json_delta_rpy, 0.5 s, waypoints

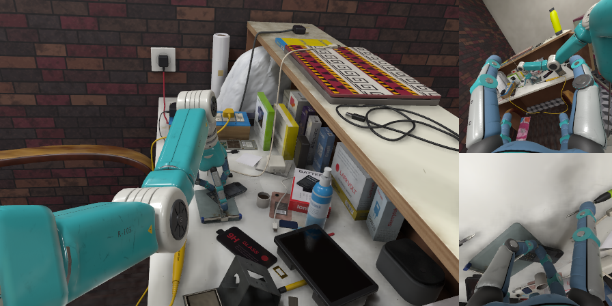R 570 -542 18, 6 -21 -97, 18 -96 22, 1, tips 0 -6 121, 85 0 117, 0 8 123, -76 0 121. L 338 61 326, 8 -99 -7, -95 -10 31, 126, tips 0 73 123, 73 0 123, 0 -73 123, -73 0 123. Camera -131 -443 528, 85 -16 -51, -14 -99 7

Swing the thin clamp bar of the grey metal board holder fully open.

{"right": {"position": {"x": 14.1, "y": 1.4, "z": -0.5}, "rotation": {"roll": 0.0, "pitch": 0.0, "yaw": -4.5}, "grip": 0.00, "thumb": {"thumb_x": 0.0, "thumb_y": 23.0, "thumb_z": -18.0}, "index": {"index_x": 0.6, "index_y": 0.0, "index_z": -0.1}, "middle": {"middle_x": 0.0, "middle_y": -35.6, "middle_z": -35.5}}, "left": {"position": {"x": 0.4, "y": 0.0, "z": -0.1}}}
